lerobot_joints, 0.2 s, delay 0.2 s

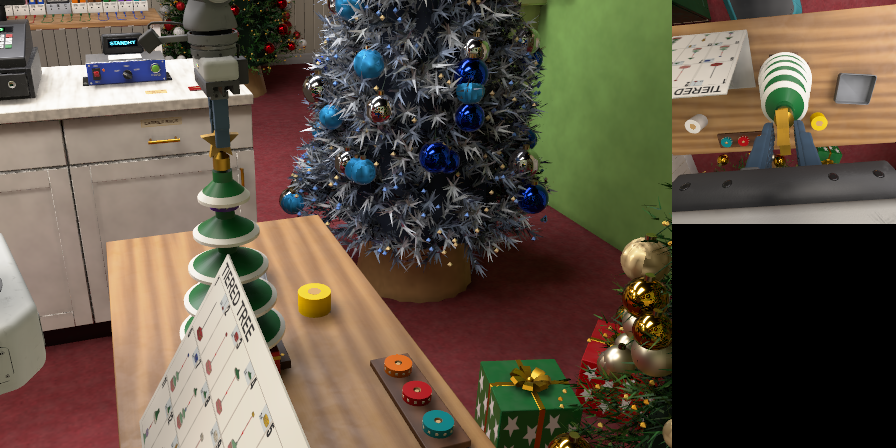R joints -2 7 119 -1 53 17, 472 13 1123, 1 -1 -100, 24 97 -1, 22. Torso joints 573. Camera 83 -911 1429, 49 77 -41, 84 -54 0
{"j1.pos": -2.3, "j2.pos": 7.5, "j3.pos": 118.8, "j4.pos": -1.0, "j5.pos": 53.3, "j6.pos": 16.6, "grip.pos": 20, "t1.pos": 572.9}

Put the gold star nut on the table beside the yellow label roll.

{"j1.pos": -2.4, "j2.pos": 7.7, "j3.pos": 118.7, "j4.pos": -1.2, "j5.pos": 53.8, "j6.pos": 16.9, "grip.pos": 26, "t1.pos": 572.6}
